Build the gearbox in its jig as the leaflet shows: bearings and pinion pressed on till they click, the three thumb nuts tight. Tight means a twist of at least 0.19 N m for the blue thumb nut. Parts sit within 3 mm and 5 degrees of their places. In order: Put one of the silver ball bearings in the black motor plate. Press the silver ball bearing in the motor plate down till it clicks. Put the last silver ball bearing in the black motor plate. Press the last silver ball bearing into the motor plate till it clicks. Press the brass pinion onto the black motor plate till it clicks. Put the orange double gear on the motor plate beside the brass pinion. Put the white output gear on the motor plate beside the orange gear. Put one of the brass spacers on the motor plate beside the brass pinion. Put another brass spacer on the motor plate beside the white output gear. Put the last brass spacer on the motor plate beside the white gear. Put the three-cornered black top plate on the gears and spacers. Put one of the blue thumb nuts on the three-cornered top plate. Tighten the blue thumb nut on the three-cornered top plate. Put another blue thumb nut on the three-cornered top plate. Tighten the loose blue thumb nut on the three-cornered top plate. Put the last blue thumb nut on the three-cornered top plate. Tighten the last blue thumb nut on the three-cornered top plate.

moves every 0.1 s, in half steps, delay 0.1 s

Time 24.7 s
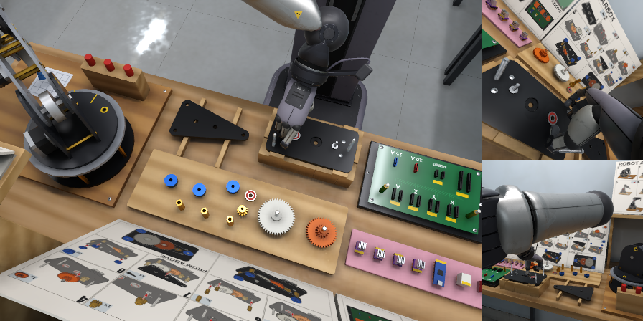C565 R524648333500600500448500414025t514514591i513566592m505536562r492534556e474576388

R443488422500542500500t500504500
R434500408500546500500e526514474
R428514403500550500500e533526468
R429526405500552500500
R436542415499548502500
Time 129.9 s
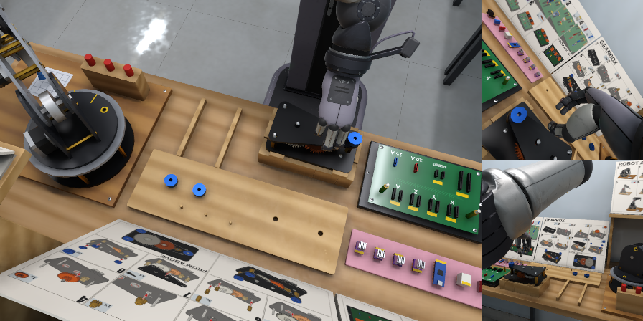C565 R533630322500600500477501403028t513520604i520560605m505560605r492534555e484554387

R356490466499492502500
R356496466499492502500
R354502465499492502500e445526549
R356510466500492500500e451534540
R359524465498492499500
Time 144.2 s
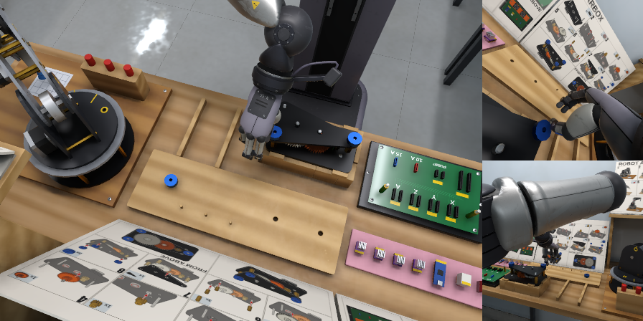C565 R509641325500600500454500411023t511527603i520563605m505563605r492534555e469568395

R536500513t499487502
R538500507t502489501e511504485
R534500506t505492501
R521498511t507496501
R508500516t504501500
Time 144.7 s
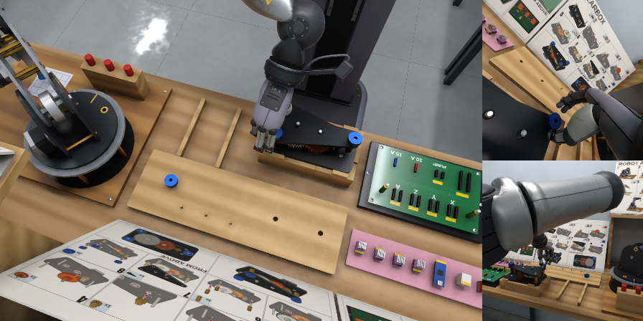C565 R515641327500600500454500411038t509512605i520563605m505563605r492534555e471568393

R500498515t503504500
hold
Rt501503500
Rt500502500
hold
hold
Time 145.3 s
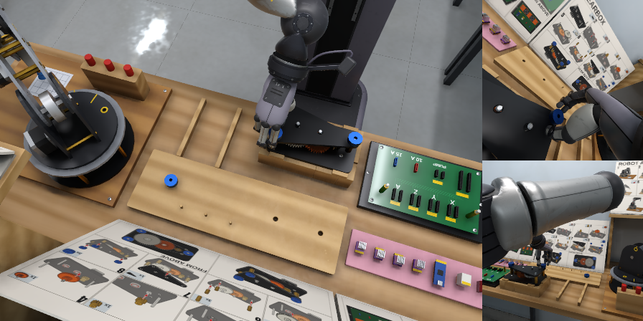C565 R515641329500600500454500411034t513516605i520563605m505563605r492534555e470568394

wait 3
R513500479
R519500460
R510500444
R492498440
R466498456
R452498476
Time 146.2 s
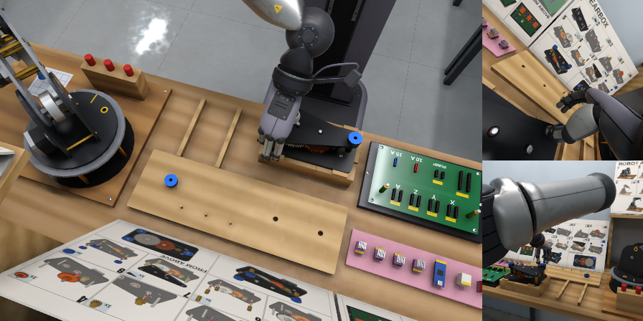C565 R516641321500600501454501411035t513515605i520563605m505563605r492534555e474568389

R460498497
R478498510e482506518
R489498521t497500499
R491500527
R491500531t497497500
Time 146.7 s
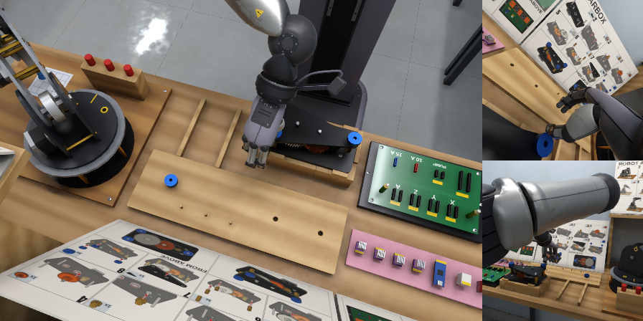C565 R509641320500600500454500411030t514520604i520563605m505563605r492534555e471569393

R497500538t496494501
R509500536t497491501
R521500533t498490501
R533500520t501490501
R537500509t502492501
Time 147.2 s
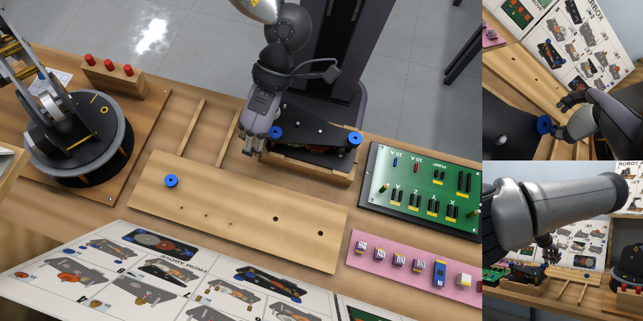C565 R509641326500600500454500411034t509516604i520563605m505563605r492534555e469569395

R535498495t503496501
R531498483t504499500
R520498474t503503500
R509498469t503505500
R495498470t502506500
